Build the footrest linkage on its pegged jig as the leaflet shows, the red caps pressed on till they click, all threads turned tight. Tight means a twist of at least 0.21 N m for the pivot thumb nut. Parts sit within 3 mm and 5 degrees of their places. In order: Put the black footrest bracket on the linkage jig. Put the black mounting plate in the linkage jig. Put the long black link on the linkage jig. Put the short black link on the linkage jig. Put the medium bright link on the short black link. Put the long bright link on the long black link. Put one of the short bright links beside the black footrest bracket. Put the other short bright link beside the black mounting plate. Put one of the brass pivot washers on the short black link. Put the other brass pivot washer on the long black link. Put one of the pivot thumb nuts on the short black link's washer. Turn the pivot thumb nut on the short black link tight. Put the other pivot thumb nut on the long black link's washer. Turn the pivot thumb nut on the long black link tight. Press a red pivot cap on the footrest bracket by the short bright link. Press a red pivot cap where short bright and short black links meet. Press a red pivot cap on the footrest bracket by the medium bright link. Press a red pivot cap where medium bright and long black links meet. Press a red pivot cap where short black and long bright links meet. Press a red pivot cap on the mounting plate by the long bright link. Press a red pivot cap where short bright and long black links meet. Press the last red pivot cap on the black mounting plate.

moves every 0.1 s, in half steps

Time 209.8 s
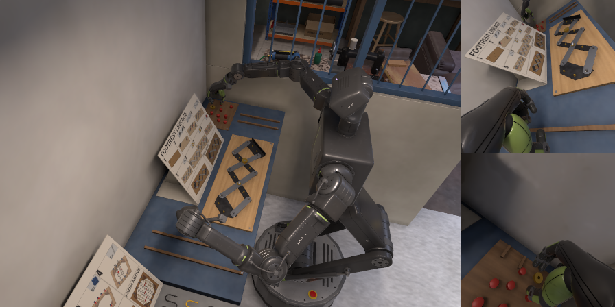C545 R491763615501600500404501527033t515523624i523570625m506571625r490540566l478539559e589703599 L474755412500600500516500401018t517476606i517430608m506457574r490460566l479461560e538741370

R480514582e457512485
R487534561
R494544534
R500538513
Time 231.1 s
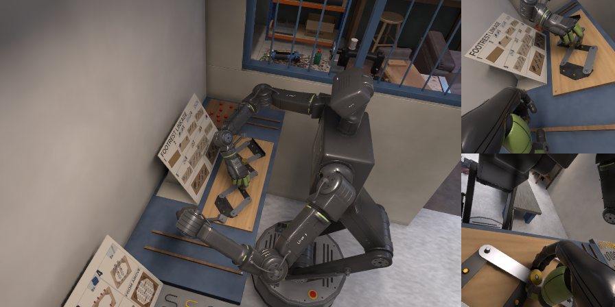C545 R518777485500600500563500422029t512527623i524571625m507571625r490540566l479540559e544713558 L474755412500600500517500401018t517476606i517430608m506457574r490460566l479461560e538741371

Rt482502498
R504496501t500496501
Rt509494502
R507496505t511495502
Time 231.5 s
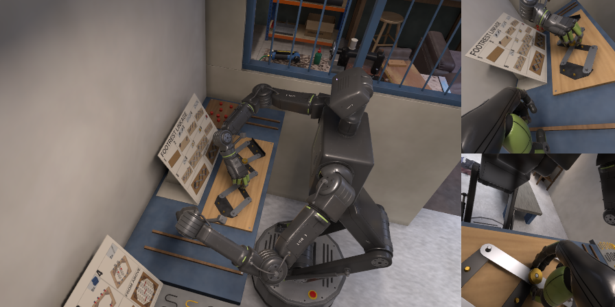C545 R518776485500600500564500423033t510524624i524571625m507571625r490540566l479540559e545713559 L474755411500600500517500401018t517476606i517430608m506457574r490460566l479461560e538741370

R527496503t507497501e504488512
R547494498
R548496489
R533496478
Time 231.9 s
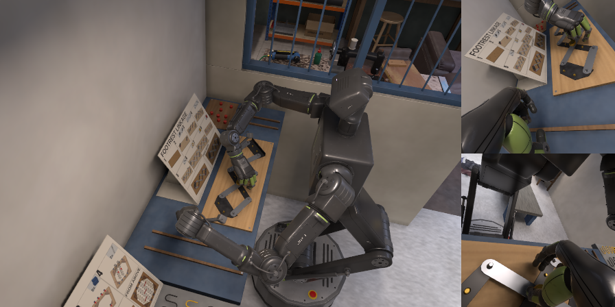C545 R526776484500600500564500423035t515522625i524571625m507571625r490540566l479540559e546712562 L474755412500600500516500401018t517476606i517430608m506457574r490460566l479461560e538741370

R510498465
R489498460
R470498470
R457500485t493499500
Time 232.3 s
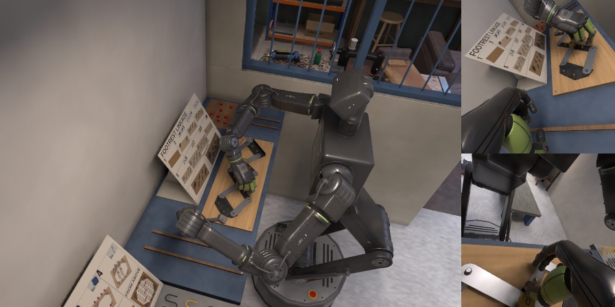C545 R524775477500600500564500423027t521529623i524571625m507571625r490540566l479540559e543713556 L475755412500600500516500401018t517476606i517430608m506457574r490460566l479461560e538741370

R458500506t491494500
R469502527t492490501e501498503
R492502542t496489501e509494522
R511500546t500491501
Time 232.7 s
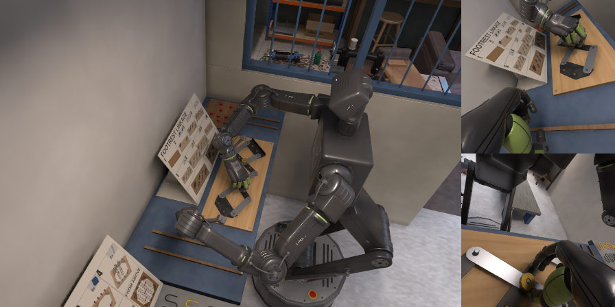C545 R519776482500600500564500423036t509520624i524571625m507571625r490540566l479540559e543713556 L474755412500600500516500401018t517476606i517430608m506457574r490460566l479461560e538741370

R532498535t502495501
R543498517t503499500
R540498495t503501500
R527498478t503504500
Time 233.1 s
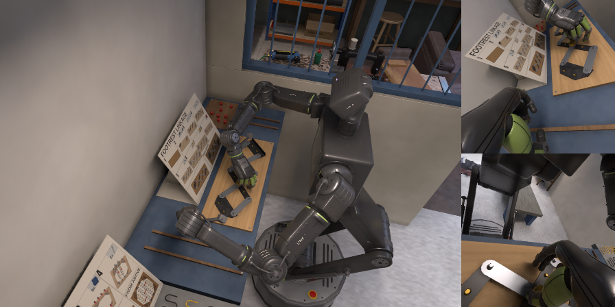C545 R527776484500600500564500423039t514517624i524571625m507571625r490540566l479540559e546712562 L475755412500600500516500401018t517476606i517430608m506457574r490460566l479461560e538741370

R507498467t502504500
R490498463t501506500e480496461
R471498469t497505499e480498459
R456498480t491503499
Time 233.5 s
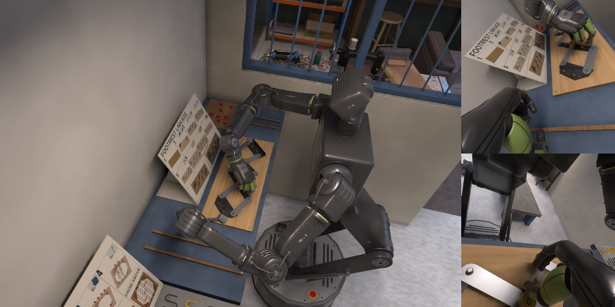C545 R524776477501600500563500423027t523530623i524571625m507571625r490540566l479540559e543712556 L475755412500600500516500401018t517476606i517430608m506457574r490460566l479461560e538742370

R456500504t489497500
R467502527t490492501
R491502544t494490502
R513500547t498490502
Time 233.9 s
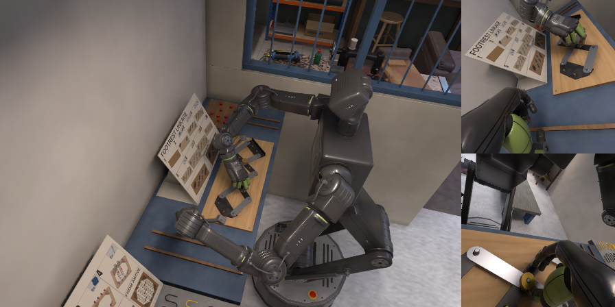C545 R519776482500600500564500423034t508523624i524571625m507571625r490540566l479540559e543713556 L474755412500600500516500401018t517476606i517430608m506457574r490460566l479461560e538741370

R533498533t501494501
R543496515t505498501
R540498495t506501500e505494510
R528498480t505503500e496490494
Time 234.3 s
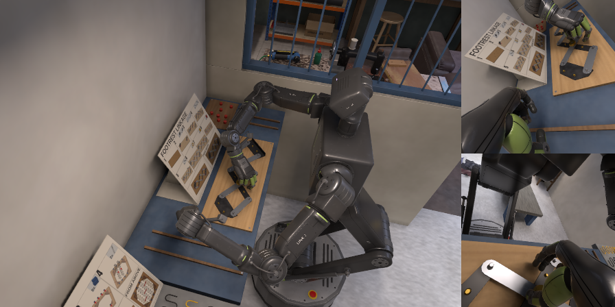C545 R527776484500600500564500423039t514518625i524571625m507571625r490540566l479540559e546712562 L475755412500600500516500401018t517476606i517430608m506457574r490460566l479461560e538741370

R507498467t503504500
R489498460t501504500
R471498469t497505499
R457498483
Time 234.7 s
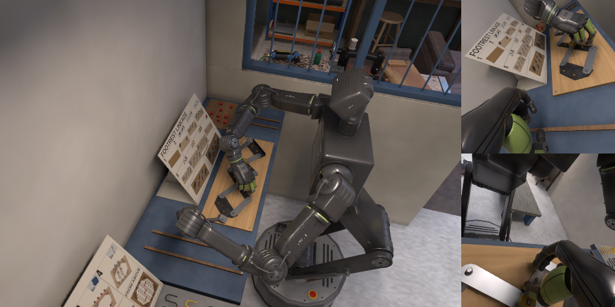C545 R524776477500600500563500423027t523529623i524571625m507571625r490540566l479540559e543712556 L475755412500600500516500401018t517476606i517430608m506457574r490460566l479461560e538742370

R456500506t490497500
R467502527t490491501
R485502548t493489502
R501500558t498489502e515494535
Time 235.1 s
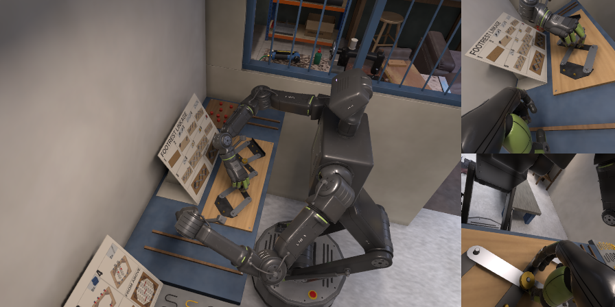C545 R518776482500600500564500423034t510522624i524571625m507571625r490540566l479540559e543713556 L474755412500600500516500401018t517476606i517430608m506457574r490460566l479461560e538742370

R508498539t501493501
Rt503499500
Rt504502500
Rt503503500
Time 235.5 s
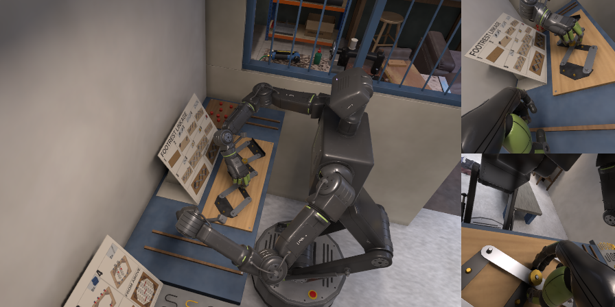C545 R519776485500600500564500423036t513520625i524571625m507571625r490540566l479540559e545713559 L474755412500600500516500401018t517476606i517430608m506457574r490460566l479461560e538741370

R501498503
hold
Rt501501500
R503498503
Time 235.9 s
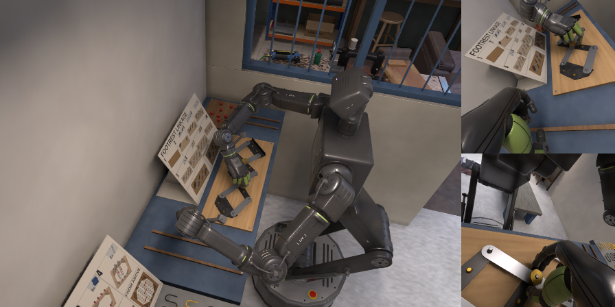C545 R519776486500600500564500423035t515522625i524571625m507571625r490540566l479540559e545713559 L474755412500600500516500401018t517476606i517430608m506457574r490460566l479461560e538741370

R501498503
R501498503
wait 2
R503496499t500506500i500496500m500496500
R501496498
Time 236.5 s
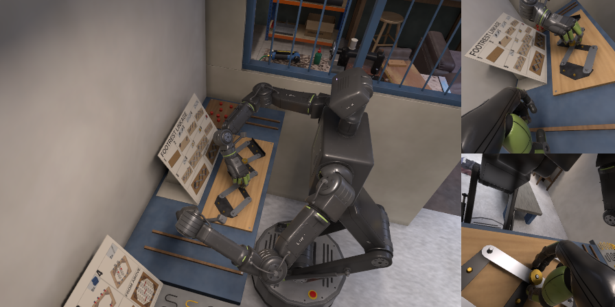C545 R519776486500600500564500423030t515525625i524569625m507569625r490540566l479540559e545712559 L474755412500600500516500401018t517476606i517430608m506457574r490460566l479461560e538741370

Rt500505500i500496500m500496500
Rt500505500i500496500m500496500
R502498501t500500499i500496500m500496500
Ri500496500m500495500
Ri500495500m499500500
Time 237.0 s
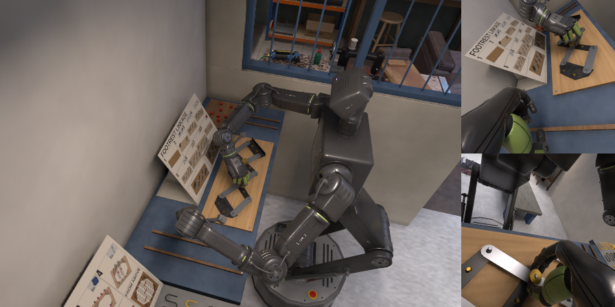C545 R519776485500600500564500423023t515526624i524564625m507564625r490540566l479540559e545712559 L474755412500600500516500401018t517476606i517430608m506457574r490460566l479461560e538741370

Rt501517496i499495498m499494497r500500499
Rt503532489i498488496m499488494r500500497l500500498
Rt504537485i497485494m499485493
Ri497484494m500485493r500500497l501500497
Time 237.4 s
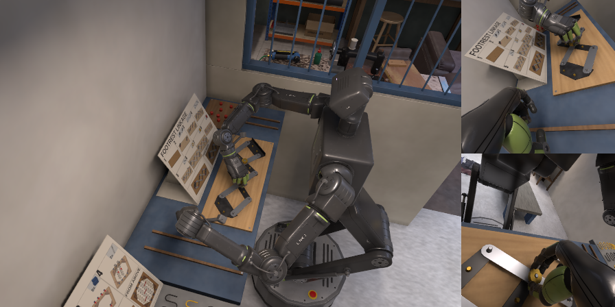C545 R518776486500600500564500423019t515530624i524564625m505564624r490540563l479540557e545712559 L474755412500600500516500401018t517476606i517430608m506457574r490460566l479461560e538741370

Rt504535485i497483494m500483493r500500497
R503498499500514500500t504535484i497482493m500483492l501500498
R504498499500540500500t504536483r500500497l500500498
R504498501500560500500t504537483i497482493m499482492l500500498
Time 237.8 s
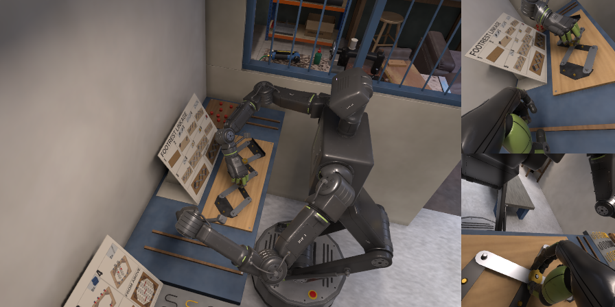C545 R519776486500600500548500412018t516531624i523562625m507564625r490540560l479540554e546712562 L474755412500600500516500401018t517476606i517430608m506457574r490460566l479461560e538741370

R501498503499568502500t504538481i497482493m498481491r500501497l500500498e525478545
R501498503499568502500t503532486i498486495m499484493r500501497l500501498
R501498503500568500500t502529488i498487495m499485493l500501498
R499498502500566500500t502532486i498485495m500483493r500501498
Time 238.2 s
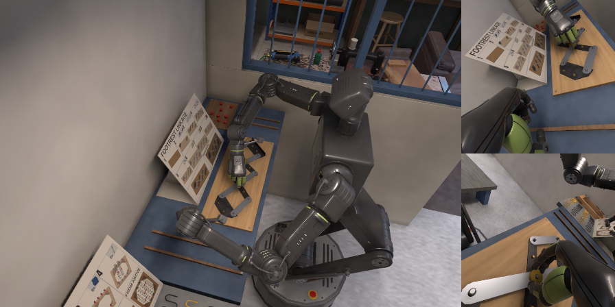C545 R519776485500600500500500400018t516531624i523562625m506564625r490541557l479541552e551707571 L475755412500600500517500401018t517476606i517430608m506457574r490460566l479461560e538741370

R499498502500562500500t502529488i498487495m499485493l500501499e507448509
R501498503500558500500t502530487r499501499e505448504
R501498503500556500500t502533485i498484494m500483492r499502499e505482504
R502498501500554500500t503537482i497482493m500481491e509522516
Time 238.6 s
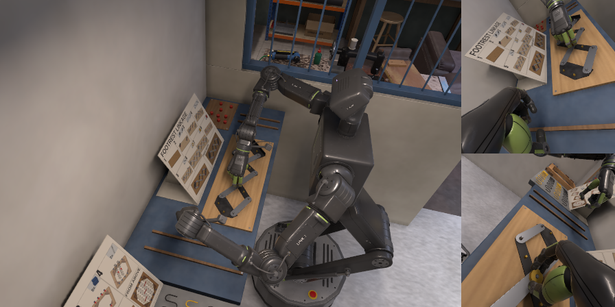C545 R519776485500600500459500409017t515531624i524562625m505564625r490543556l478542551e553699572 L474755412500600500516500401018t517476606i517430608m506457574r490460566l479461560e538742370

R501498503500558500500t503533485i497485494m500482492
R501500503500564500500t503527489i498488496m500485494
R499498502502568501500t504531487i498486495m500483493
R499498502502568501500t505535484i498484494m500481491
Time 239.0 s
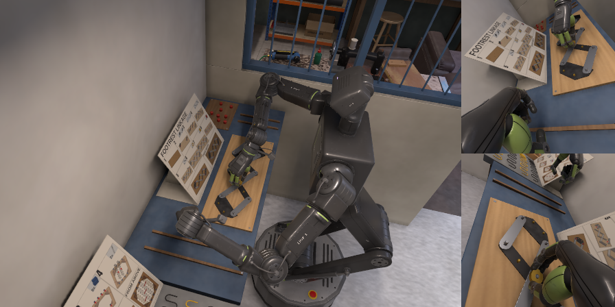C545 R519776485500600500422501437017t514531624i524562625m506565625r490543556l478542551e554708574 L475755412500600500516500401018t517476606i517430608m506457574r490460566l479461560e539741370

R499498502499568502500t505537482i497483493m499479490
R501498503499568502500t504529488i497488495m499483492l500501499
R501498503500568500500e472526454
R501498504503570499500t506533485i497486494m499481491
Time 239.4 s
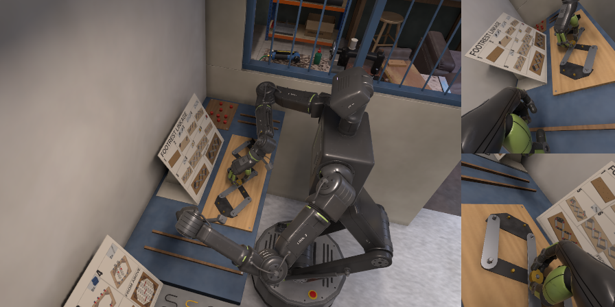C545 R519776485500600499402500482017t512531624i524561624m507565625r490543556l478542550e550716567 L474756412500600500516500401018t517476606i517430608m506457574r490460566l479461560e538741370

R501498504503568499500t508537483i497484494m498478490e467516442
R501498504502568501500t509537482l501499501e468506440
R502498507502556501500t510537482m500478489
R502498507503538499500i497486494m500477489
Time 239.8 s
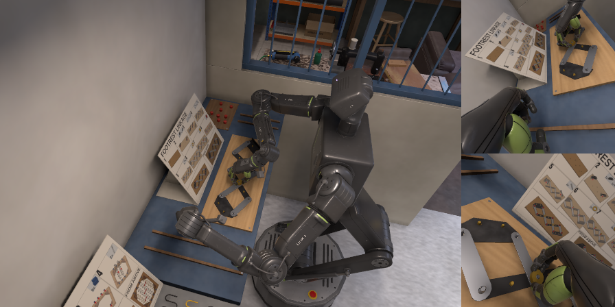C545 R519776484499600499403499525016t509531623i524559624m507566625r490543556l478542551e544719556 L474755411500600500517500401018t517476606i517430608m506457574r490460566l479461560e538741370

R502498507501528498500
R504498508501524498500t514538481
R503498503500490500500
hold
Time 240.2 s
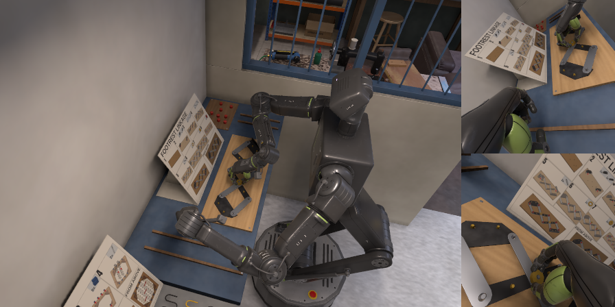C545 R519776484499600499404499528016t510531623i524559624m507566625r490543556l478542551e543721553 L474755412500600500516500401018t517476606i517430608m506457574r490460566l479461560e538741370

Rt516538481m497476488
hold
hold
R501496503t506520493i498492497m506490496
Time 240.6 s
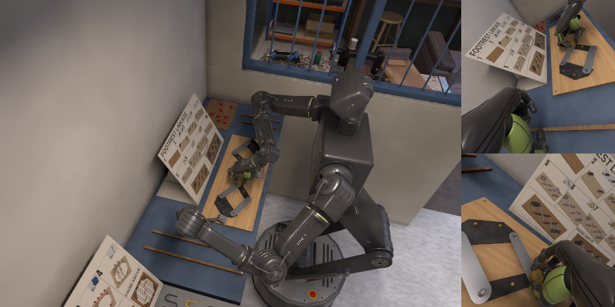C545 R519776484499600499404499527014t514532623i524561624m499562624r490543556l478542551e544721554 L474755412500600500516500401018t517476606i517430608m506457574r490460566l479461560e538741371

Rt498499500i500499500m504502501
Rt498497500i500501500m503505501
R502496501t498496500i499503500m501507501
Rt500492500i500508500m501510500r500499502l500499501
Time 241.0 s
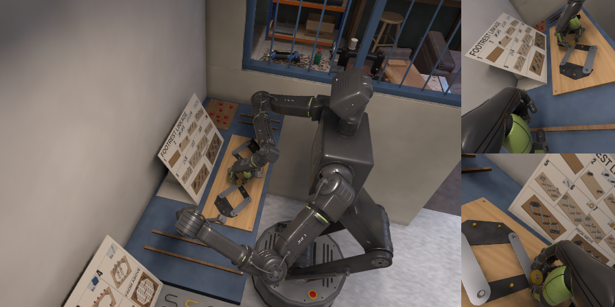C545 R519776485499600499404499527024t512527624i524564625m503569625r490543556l478542551e544720554 L474755412500600500516500401018t517476606i517430608m506457574r490460566l479461560e538741371

Rt502492500i500509500m502508500r501496504l501497503
Rt503495501i499507501m503501500r500499505l501498505
Ri499502501r500499503l500499503
Rt501501500r500501504l500500502
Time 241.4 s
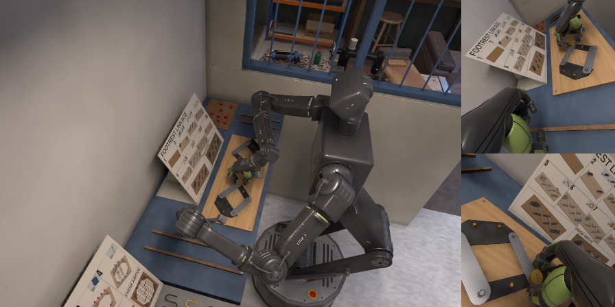C545 R519776485499600499404500527036t514521625i524571626m506572625r490541561l478539555e544720554 L474755412500600500516500401018t517476606i517430608m506457574r490460566l479461560e538741370

Rr500501503l500501503
R503498499r500501503
Rr500500502l500500503
R503500499
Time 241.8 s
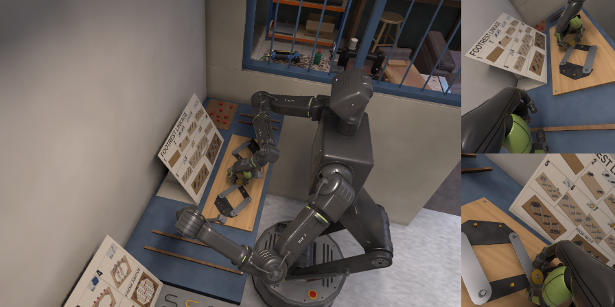C545 R519776484499600499404500527034t515522624i523571626m506572625r490542565l478540559e544720554 L474755412500600500516500401018t517476606i517430608m506457574r490460566l479461560e538741370

Rr500499501
R502498501r500499501l501500501
hold
R501484503t500504501i500496500m500495500
R501458504
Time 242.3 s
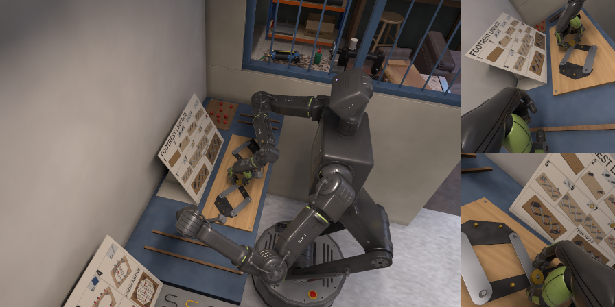C545 R519775484499600499404500527033t515523624i523570626m506571626r490541566l479539560e543720554 L474755412500600500516500401018t517476606i517430608m506457574r490460566l479461560e538741370

R499438521t500504500e502460520
R495432549t501505499i500496499m500497499l500500499
R491444575500502500500t500501500i500499500m500499500l500499500
R488468595500504500500
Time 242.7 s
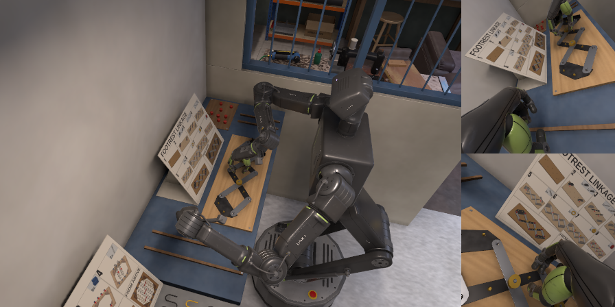C545 R517762493499600499404499528022t515528624i523565625m506566625r490540566l479539559e547712563 L474755412500600500516500401018t517476606i517430608m506457574r490460566l479461560e538741370

R485486603500506500500t500499500
R484494605500506500500e566486585
R486498605503506499500l500501500e568484577
R486498607503506499500e572488568
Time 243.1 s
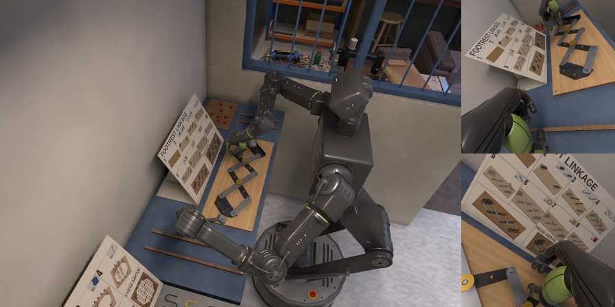C545 R514761516499600500405500532024t515527624i524566626m506566625r490540566l479539560e561709581 L474755412500600500516500401018t517476606i517430608m506457574r490460566l479461560e538742370

R484498605500508500500e576496563
R486498607500508500500e576496554
R486498607500506500500e573494545
R486498607500506500500e570496537
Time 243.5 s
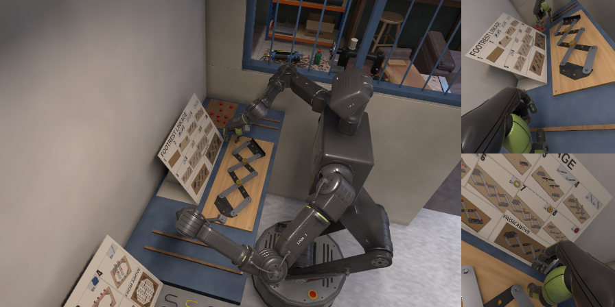C545 R511761539500600500407500536024t515527624i524566626m506566625r490540566l478539560e577707593 L474755412500600500517500401018t517476606i517430608m506457574r490460566l479461560e538741370

R486498605500508500500e563494531
R486498605502508501500
R484498605502506501500
R484496605500506500500
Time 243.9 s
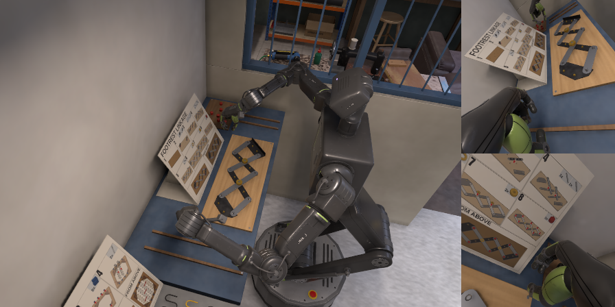C545 R507760561500600500409500541024t515527624i524566626m506566625r490540566l478539560e590707599 L474755412500600500516500401018t517476606i517430608m506457574r490460566l479461560e538741370

R486496605500506500500
R487496604
R487498604
R488498606
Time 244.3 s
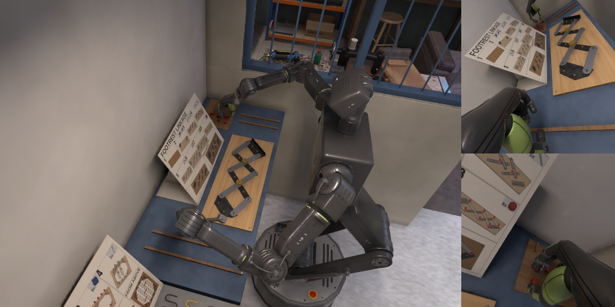C545 R504760584501600500410501543024t515527624i524566626m506566625r490540566l478539560e598707601 L474755412500600500516500401018t517476606i517430608m506457574r490460566l479461560e538741370

R488496606e513492505
R489496604
R491496605
R493496606
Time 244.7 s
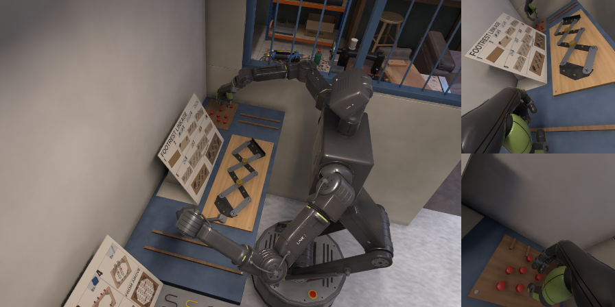C545 R502760607501600500410501543024t515527624i524566626m506566625r490540566l478539560e600706601 L474755412500600500516500401018t517476606i517430608m506457574r490460566l479461560e538742370

R493498606
R493500604
R493512591
R496532571
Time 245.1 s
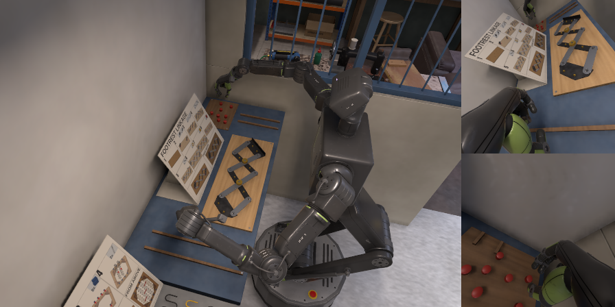C545 R500762629501600500410501543024t515527624i524566626m506566625r490540566l478539560e595708600 L474755412500600500516500401018t517476606i517430608m506457574r490460566l479461560e538742370

R499544544
R502544518
R501530503e495506496
R501512498
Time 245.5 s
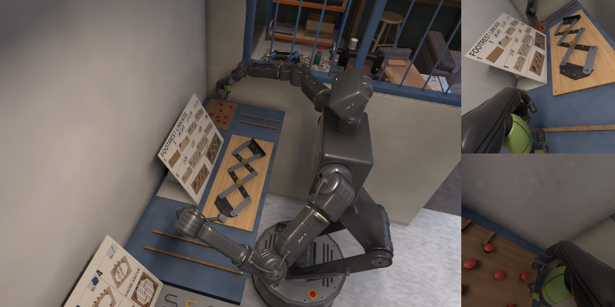C545 R500771635501600500410501543024t515527624i524566626m506566625r490540566l478539560e592711599 L475755412500600500516500401018t517476606i517430608m506457574r490460566l479461560e538741370

R501500498
hold
hold
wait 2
R501496496
